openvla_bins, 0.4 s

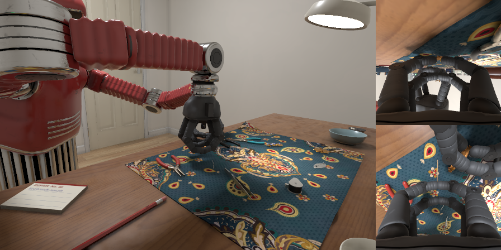R 33 70 549, -3 97 24, 94 -5 33, 0, tips 19 -5 131, 18 4 132, -18 5 133, -18 -6 133. L 52 50 613, -5 78 -62, 100 3 -4, 7, tips 18 12 131, 18 -11 131, -18 -5 131, -18 6 131. Camera 222, 2 -97 -25

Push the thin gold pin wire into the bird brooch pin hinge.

124 126 122 120 183 142 1 128 128 128 128 128 128 128 128 128 128 128 128 128 128 125 128 128 128 0 128 128 128 128 128 128 128 128 128 128 128 128
